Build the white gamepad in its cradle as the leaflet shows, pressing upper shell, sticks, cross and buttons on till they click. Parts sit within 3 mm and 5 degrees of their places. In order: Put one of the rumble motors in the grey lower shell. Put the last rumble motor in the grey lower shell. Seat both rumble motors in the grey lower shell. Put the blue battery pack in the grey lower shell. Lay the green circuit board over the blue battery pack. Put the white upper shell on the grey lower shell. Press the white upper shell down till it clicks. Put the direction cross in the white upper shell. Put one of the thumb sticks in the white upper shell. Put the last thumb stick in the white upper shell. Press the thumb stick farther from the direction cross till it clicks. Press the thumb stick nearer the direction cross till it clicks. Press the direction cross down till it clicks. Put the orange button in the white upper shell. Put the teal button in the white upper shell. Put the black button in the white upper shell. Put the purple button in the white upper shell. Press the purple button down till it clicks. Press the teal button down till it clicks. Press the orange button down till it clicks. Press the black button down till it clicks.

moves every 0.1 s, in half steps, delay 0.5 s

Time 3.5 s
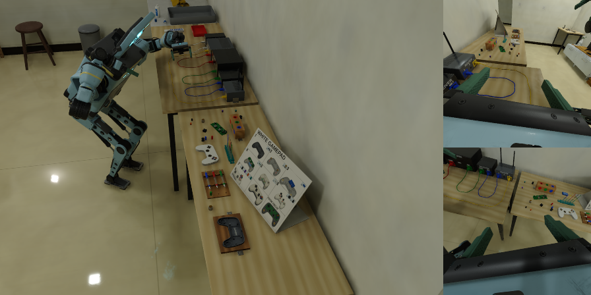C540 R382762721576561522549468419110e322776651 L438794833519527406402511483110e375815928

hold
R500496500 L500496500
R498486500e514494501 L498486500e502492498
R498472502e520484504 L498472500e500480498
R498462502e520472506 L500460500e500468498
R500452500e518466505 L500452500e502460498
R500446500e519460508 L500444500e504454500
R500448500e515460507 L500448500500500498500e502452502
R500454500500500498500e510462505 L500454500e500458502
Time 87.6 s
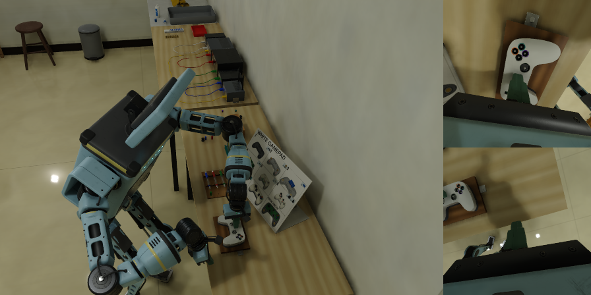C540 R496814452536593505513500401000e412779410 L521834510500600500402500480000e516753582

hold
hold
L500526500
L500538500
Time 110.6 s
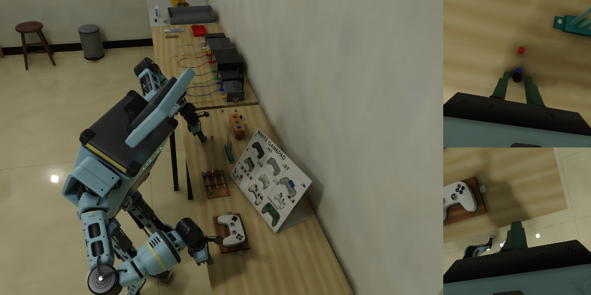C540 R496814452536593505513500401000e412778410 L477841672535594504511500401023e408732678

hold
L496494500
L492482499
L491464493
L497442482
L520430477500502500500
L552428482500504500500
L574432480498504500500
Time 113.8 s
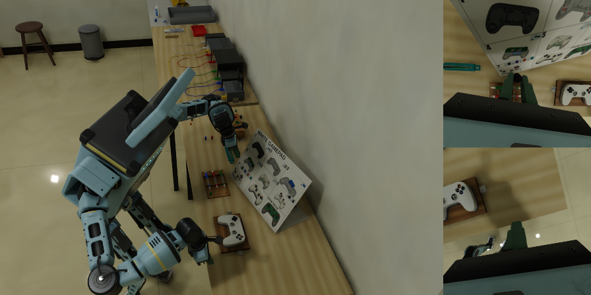C540 R496814452535593505513500401000e412778410 L523797583534594501502500400016e499772651

L473546416498504500500e528472420
L505550412500504502500e522478425
L523554412500504502500e514502429
L527558414498504500500e506524428
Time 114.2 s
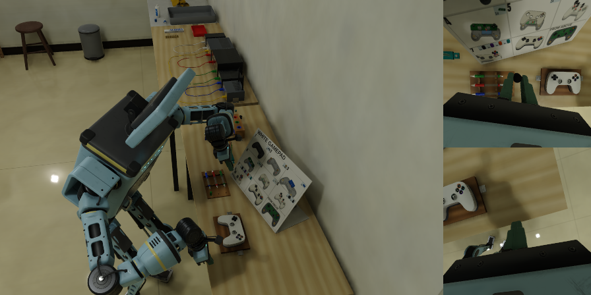C540 R496814452536593505513500401000e412778410 L513798561535594500500500400016e512766631

L525562414498504500500e502530430
L525560412e496534425
L525556418500504500500e492534429
L522556427e491528439
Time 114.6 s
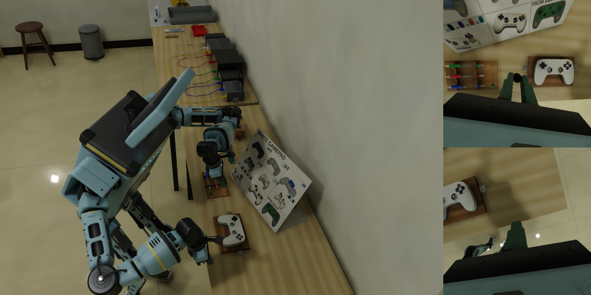C540 R496814452536593505513500401000e412778410 L510808542535594499497501400016e517763613

L514548453498502500500
L506536480
L502520496
hold
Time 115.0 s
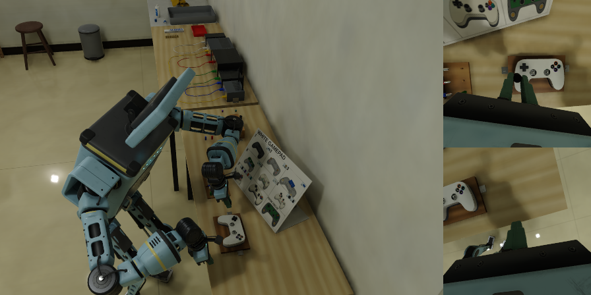C540 R496814452536593505513500401000e412778410 L515821523535594499495500400016e516769596

L502502502
hold
hold
hold
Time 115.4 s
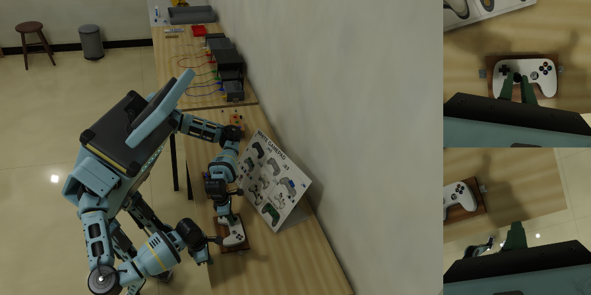C540 R496814452536593505513500401000e412779410 L518830515535594498493500400016e515773591

hold
hold
L498500500
hold
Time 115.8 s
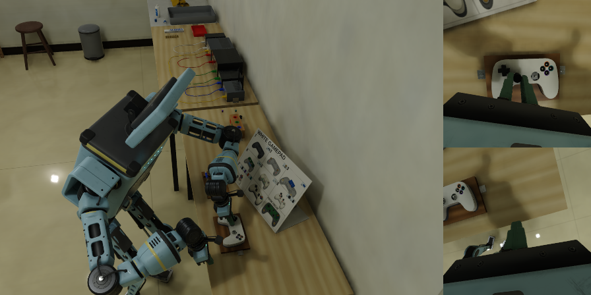C540 R496814452536593505513500401000e412779410 L518831515535594498493500400016e515773591

L498502498
L500504498
L500506500
L500506500
L500508500
L500510500
L500510500
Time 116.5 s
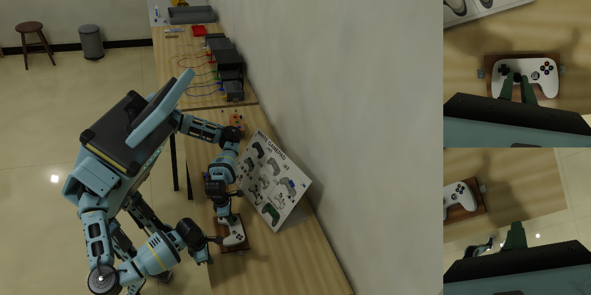C540 R496814452536593505513500401000e412779410 L518831515535594498494500400016e515774591

L500510502
hold
hold
hold
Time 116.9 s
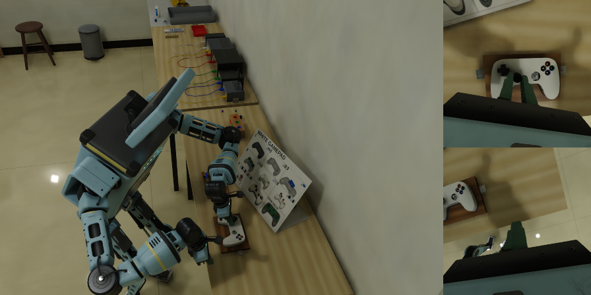C540 R496814452536593505513500401000e412779410 L518832515535594498494500400016e515774591

L500504500500500502516
L500500500
hold
L500496500
L500486502
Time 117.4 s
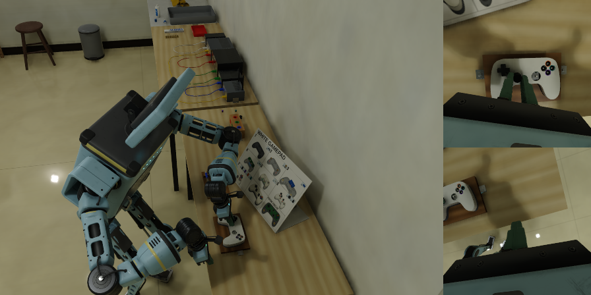C540 R496814452536593505513500401000e412779410 L518833515535594497493500400016e515774591

L500472506
L502454526500496500500
L502440550500494500500
L500438572500492500500
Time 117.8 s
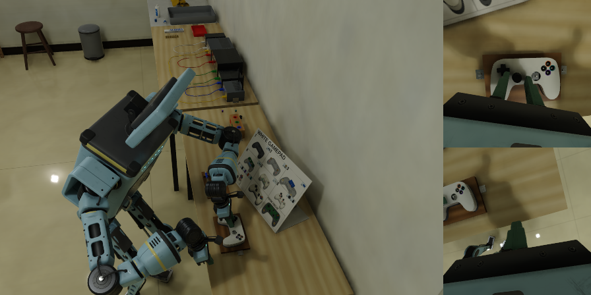C540 R496814452536593505513500401000e412779410 L518833515534594497493500400032e515774591

L501442584502488500500
L501442590502486500500e504464581
L501442590500488502500
L503446593500488502500
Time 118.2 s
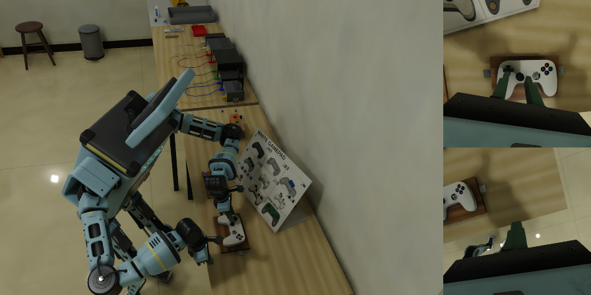C540 R496814452536593505513500401000e412779410 L518823520535594498496499400032e516770596

L502452598502488500500
L502462602502486500500
L502470604500486502500
L502482604500486502500e456482603
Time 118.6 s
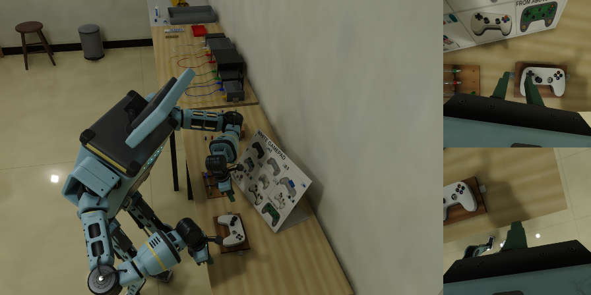C540 R496814452536593505513500401000e412778410 L518810540534594501505499400032e517763614

L506492607502486500500e446482602
L516498606502486500500
L526500606500486500500
L526500606500486500500
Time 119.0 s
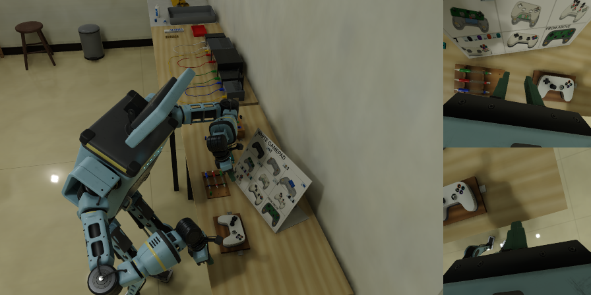C540 R496814452536593505513500401000e412779410 L518801562534594504515499401032e511758635

L520500608500486500500
L512500607500488500500
L506500607502488500500
L495500608502486500500
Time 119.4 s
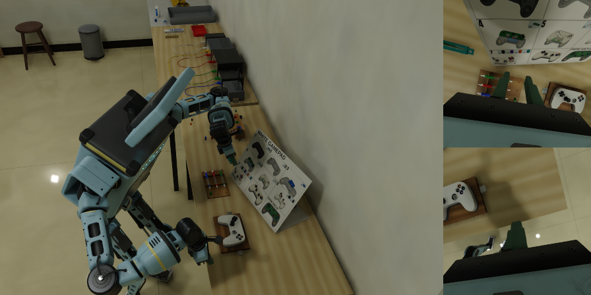C540 R496814452536593505513500401000e412778410 L521800585533594508525499403032e497756657

L488500607500486500500e398486552
L480500607500486500500
L476500604500486500500
L486500607500488500500
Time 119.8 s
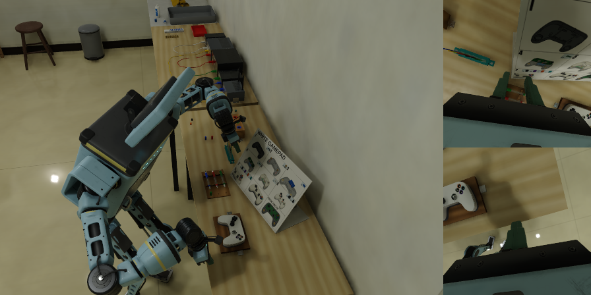C540 R496814452536593505513500401000e412778410 L524800609531594511535500406032e477753674

L495500610500486502500e417490513
L501500608500486502500e433494507
L504500607502486500500e446496504
L503500609502486500500e454498502
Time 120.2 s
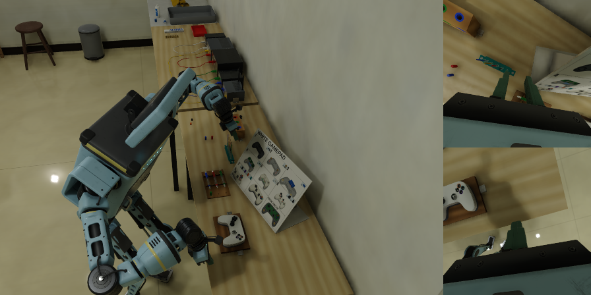C540 R496814452536593505513500401000e412778410 L520800632530594514544499410032e454749683

L503500609500486500500e460498501
L507500609500486500500e474498500
L512500607500486500500e490500499
L518500608500486500500e502500500
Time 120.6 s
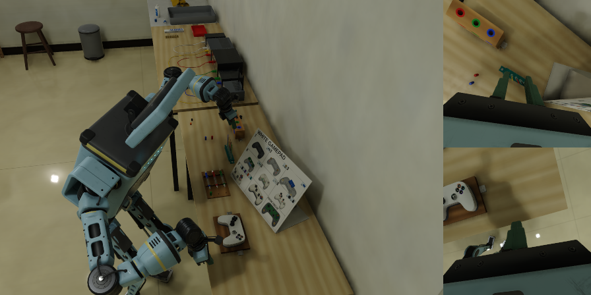C540 R496814452536593505513500401000e412779410 L520800656527595517553500415032e438747685

L522502604502486500500e512504501
L526514600502486500500
L526532596500486500500
L525552588500488500500
